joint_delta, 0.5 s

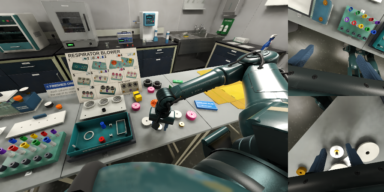R joints 102 60 -124 133 -102 69 112, 316 -228 19, 0 0 -100, 63 78 0, 49. L joints -7 114 18 104 116 -94 20, 373 424 265, 0 0 -100, 0 -100 0, 110. Torso joints 390. Base. Head -26 41. Camera 105 -37 475, 68 -33 -66, -43 -90 0

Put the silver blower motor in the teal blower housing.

R501500501500501501500476 B500500500 E500500
